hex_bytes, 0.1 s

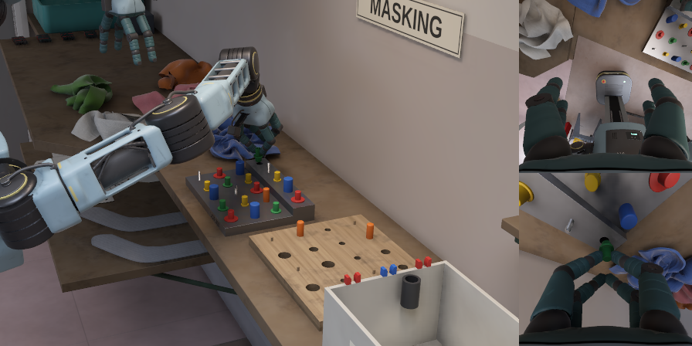R 5 590 1523, 21 90 39, -88 0 48, 6, tips 19 -9 131, 19 13 131, -19 5 130, -19 -6 130. L -280 396 1555, 0 100 0, 67 0 -74, 112, tips 19 66 131, 19 -66 131, -19 -66 131, -19 66 131. Base. Camera 667, 0 40 92, 100 0 0

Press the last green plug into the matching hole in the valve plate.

800800800800800800FFF800800800800800800800800800800800800800800800800800800000800800800800800800800800800800800800800800800
